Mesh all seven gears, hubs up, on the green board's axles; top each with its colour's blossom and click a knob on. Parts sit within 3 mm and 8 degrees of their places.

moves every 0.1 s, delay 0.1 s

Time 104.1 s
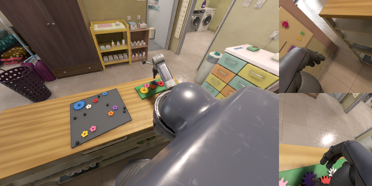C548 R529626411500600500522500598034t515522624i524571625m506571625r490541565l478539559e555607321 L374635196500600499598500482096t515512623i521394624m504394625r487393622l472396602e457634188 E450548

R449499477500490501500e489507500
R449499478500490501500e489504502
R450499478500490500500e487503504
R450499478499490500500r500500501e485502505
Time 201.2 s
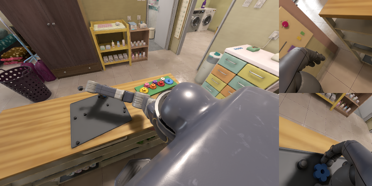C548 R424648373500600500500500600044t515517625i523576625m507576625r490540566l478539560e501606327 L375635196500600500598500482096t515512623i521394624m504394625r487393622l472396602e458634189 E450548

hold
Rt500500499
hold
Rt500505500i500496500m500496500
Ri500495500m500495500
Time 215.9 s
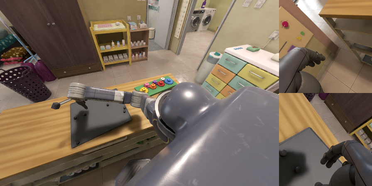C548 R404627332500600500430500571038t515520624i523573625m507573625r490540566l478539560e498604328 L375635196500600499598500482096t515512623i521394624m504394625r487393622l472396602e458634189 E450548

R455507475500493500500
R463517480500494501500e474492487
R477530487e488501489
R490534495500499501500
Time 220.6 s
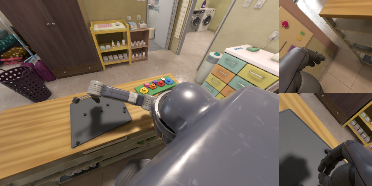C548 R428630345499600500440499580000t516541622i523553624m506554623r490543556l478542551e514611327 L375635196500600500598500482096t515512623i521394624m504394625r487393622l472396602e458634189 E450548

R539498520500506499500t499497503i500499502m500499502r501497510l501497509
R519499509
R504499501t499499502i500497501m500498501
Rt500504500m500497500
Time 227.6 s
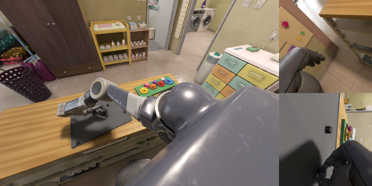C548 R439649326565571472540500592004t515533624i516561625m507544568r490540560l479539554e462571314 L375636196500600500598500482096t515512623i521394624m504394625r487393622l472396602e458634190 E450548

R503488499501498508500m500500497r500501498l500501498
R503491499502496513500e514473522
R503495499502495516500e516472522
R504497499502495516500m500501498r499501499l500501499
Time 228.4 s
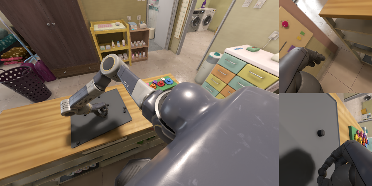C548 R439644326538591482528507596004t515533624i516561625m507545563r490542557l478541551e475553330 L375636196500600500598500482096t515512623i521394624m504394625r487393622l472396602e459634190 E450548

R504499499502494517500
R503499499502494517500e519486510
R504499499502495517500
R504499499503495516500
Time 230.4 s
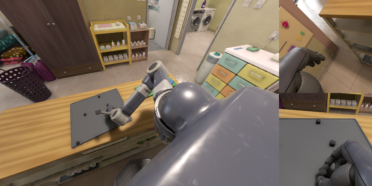C548 R440647325446584493489500599004t515533624i516561625m507545563r490543556l478542551e522571347 L375636196500600499598500482096t515512623i521394624m504394625r487393622l472396602e458634189 E450548

R501503500e505509498
R501504500e506510498
R500503499e506512497
Re504508498
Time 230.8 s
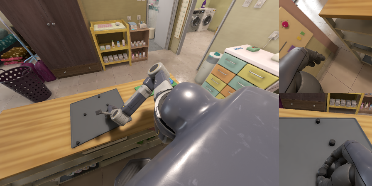C548 R440649326446584494489500599004t515533624i516561625m507545563r490543556l478542551e524574347 L375635196500600499598500482096t515512623i521394624m504394625r487393622l472396602e458634189 E450548

hold
hold
hold
Rt501503499i501496499
Rt500499500i500499500
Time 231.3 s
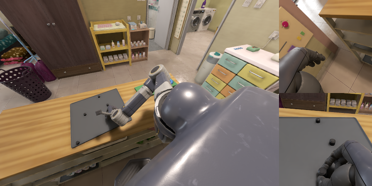C548 R440649326446584494489500599004t515534624i516561625m507545563r490543556l478542551e525576346 L374635196500600499598500482096t515512623i521394624m504394625r487393622l472396602e458634189 E450548

Rt500498500i500501500
Rt500497500i500503500
Rt500496500i500504500
Rt500494500i500506500m500500502r500499502l500499501
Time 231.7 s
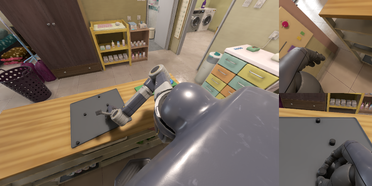C548 R440649326446584494489500599006t515532623i516562625m507545563r490543556l478542551e525576346 L374635196500600499598500482096t515512623i521394624m504394625r487393622l472396602e458634189 E450548

Rt499492501i499507500m500499506r500500504l501498505
R501500500t499492501i499507500r500499504l500499503
Rt499493501m500500506r500497504l501499505
Rt499494501m499500506r500497504l501499504
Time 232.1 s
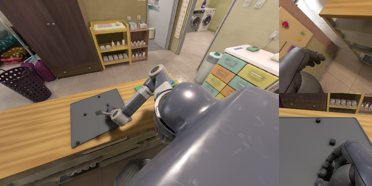C548 R440649326446584494489500599014t516527624i515569625m507544568r490543559l478540555e525576346 L374635196500600499598500482096t515512623i521394624m504394625r487393622l472396602e458634189 E450548

Rt499498501i499503501m499500505r500499506l501499505
Rt499505500i500496500m500500502r500500503l500499502
Rt500509499i501492499m500500497r500501498l500500498
Ri501491498r500500497l501500497
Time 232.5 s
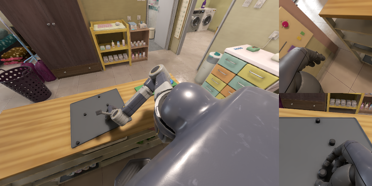C548 R440649326446584494489500599017t516525624i515571625m506543573r490540565l479539559e525576346 L374635196500600499598500482096t515512623i521394624m504394625r487393622l472396602e458634189 E450548

Rt500505499m500500497r500500497
R500496500t498493500i499504501m500500502r500500502l500500502
R500489500t498491501m500500502r500501503l500500502e509504499
R500484499t499493501m500500502e514509497
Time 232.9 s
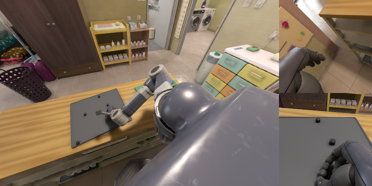C548 R440648326446584493489500599008t516530624i516564624m506543570r490540562l479539557e525576346 L374635196500600500598500482096t515512623i521394624m504394625r487393622l472396602e458634189 E450548

R501482499t500498500m500500502r500500502l500500501e515510496
R501486499t500501500m500500502e511507497
R501493500m500500502
R500498499
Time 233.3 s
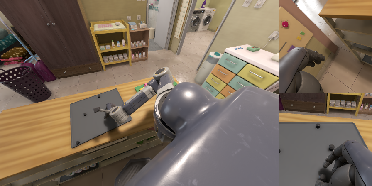C548 R440642326446584494489500599017t515524624i515569625m506543573r490541566l478539559e531579345 L374635196500600499598500482096t515512623i521394624m504394625r487393622l472396602e458634189 E450548

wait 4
R500500499
hold
hold
hold
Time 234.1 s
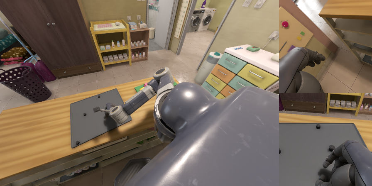C548 R439642326446584494489500599016t515525624i515569625m506543574r490540566l478539559e531579345 L375635196500600499598500482096t515512623i521394624m504394625r487393622l472396602e458634189 E450548

Rt500499500i500502500m500500501
Rt500491502i500509502m499499510
Rt500482502i503521502m498511532
Rt500471500i505525501m498540548
Rt501476498i506521499m500560539
Rt501483497i506514497m502552518
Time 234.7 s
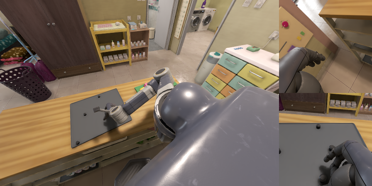C548 R439642326446584494489500599049t515507627i518589628m505553607r490540566l478539559e531579345 L374635196500600499598500482096t515512623i521394624m504394625r487393622l472396602e458634189 E450548

Rt500490497i504510497
Rm501510499
hold
R500496499t500512501i501495499m500490500
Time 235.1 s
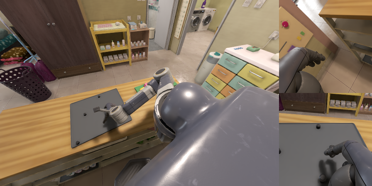C548 R439642326446584494489500599096t515489623i523601626m506605625r490540566l478539559e531579345 L374635196500600499598500482096t515512623i521394624m504394625r487393622l472396602e458634189 E450548

R500490499t500518501i500491499m500487500
R500488499502497497500t500516501i500490500m500488500
R500492499504491492500t500513500i500489500m500488500
R498495500505487490500t500514500i500487500m500488500
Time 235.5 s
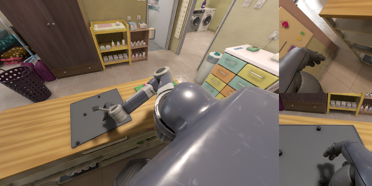C548 R439639325448585493487500599074t515504624i523593625m506594625r490540566l478539559e531577345 L374635196500600499598500482096t515512623i521394624m504394625r487393622l472396602e458634189 E450548

R498496500505487489500t500514500i500489500m500488500e488472506
R498497499506487488500t500512500i500489500m500488500e485471506
R498498499506486488500i500489500m500488500
R498499499505486488500t500501500i500495500m500495500
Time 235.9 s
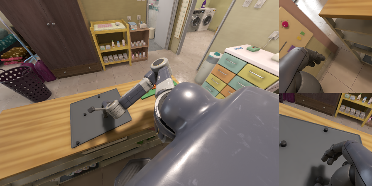C548 R439637325464593492467496594045t515519624i524579626m506579625r490540566l478539559e526566348 L374635196500600499598500482096t515512623i521394624m504394625r487393622l472396602e458634189 E450548

R498499499505487488500t500502500i500495500m500495500
R498500499505487489500m500499500
R498501499505487489500t500501500m500497500e482478498
R499502499506487489500t500502500i500498500
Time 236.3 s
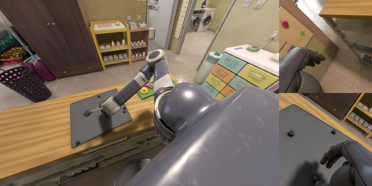C548 R439637325483598494448496585034t515523624i524571626m506572625r490540566l478539559e519557348 L375635196500600499598500482096t515512623i521394624m504394625r487393622l472396602e458634189 E450548

R499503499506487489500t500501500i500499500m500499500
R499506498504490491500i500500499
R500511499i500501500
R501511499
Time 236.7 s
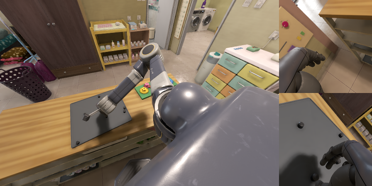C548 R438639325499600500433500574031t515524624i523569625m506570625r490540566l478539559e512550347 L375635196500600499598500482096t515512623i521394624m504394625r487393622l472396602e458634189 E450548

Rt500499500
hold
hold
R501505500t500504500i500495500m500496500
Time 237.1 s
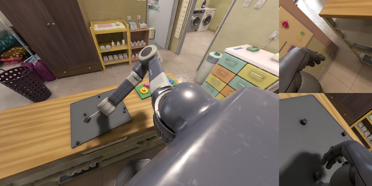C548 R438642325500600500432500574032t515523624i524571626m506570625r490540566l478539559e511553347 L375635196500600499598500482096t515512623i521394624m504394625r487393622l472396602e458634189 E450548

R502510500t500505500i500494500m500495500
R502512500t500505500i500494500m500495500e497507500
R502511500t500504500i500494500m500495500
R501506500t500504500i500494500m500495500
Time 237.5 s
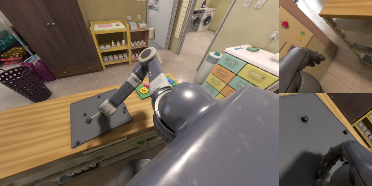C548 R439646325500600500433500574023t515527624i524565626m506566625r490540566l478539559e511555347 L375635196500600499598500482096t515512623i521394624m504394625r487393622l472396602e458634189 E450548

Rt500504500i500494500m500495500
Rt500504500i500494500m500495500
Rt500504500i500494500m500495500
Rt500501500i500498500m500499500
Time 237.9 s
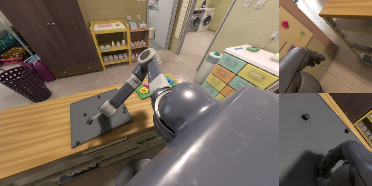C548 R439648325500600500433500574013t515531625i524559626m506560625r490540566l478539559e511556347 L375635196500600499598500482096t515512623i521394624m504394625r487393622l472396602e458634189 E450548

Rt500506498i499497498m500498498r500500499
Rt501510497i499496498m500497498r500500497l501500497
hold
Ri499495498m500496498r500500497
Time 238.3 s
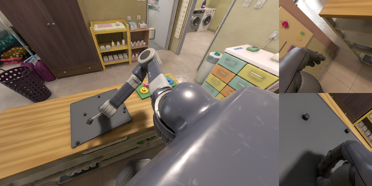C548 R439648325500600500433500574011t515532624i524557626m506559625r490540565l479539559e511556347 L375635196500600499598500482096t515512623i521394624m504394625r487393622l472396602e458634189 E450548

Ri499494498m500495498r500500497l501501498
Rl501501498
Rr500500497l500500498
R500498500r500500497l500500498
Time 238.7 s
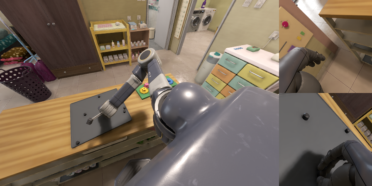C548 R439648325500600500433500574011t515532624i524557625m506559625r490540561l479540555e511556347 L375635196500600500598500482096t515512623i521394624m504394625r487393622l472396602e458634189 E450548

R500492500
R501484500r500501497l500501498
R502471502e507476499
R504461506500501500500e513467498
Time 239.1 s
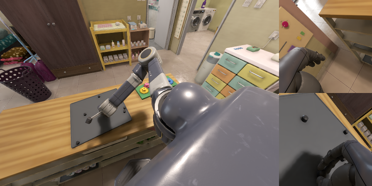C548 R439644325500600500433500574010t515532624i524557625m507559625r490540558l479540553e512554347 L375635196500600499598500482096t515512623i521394624m504394625r487393622l472396602e458634189 E450548

R512468520500505500500r499501499l500501499e523470498
R521481536500509500500e537487500
R528490543500510500500e545501500
R533495543500511500500r500502499e547509498
